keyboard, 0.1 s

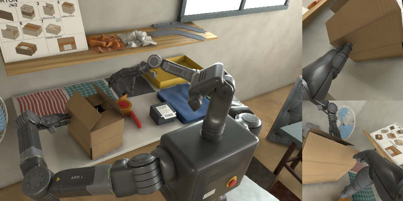R -78 743 1079, -33 94 -6, -93 -34 -17, 96, tips 15 -12 123, 21 106 124, 4 106 125, -12 107 122, -28 104 102. L -356 882 859, 6 99 13, -34 14 -93, 31, tips 55 -104 74, 27 -144 97, 4 -156 99, -18 -145 98, -40 -123 85. Base. Camera 1805, 6 60 80, 99 -10 0

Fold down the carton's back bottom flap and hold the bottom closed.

R> x1 L> w8 e2
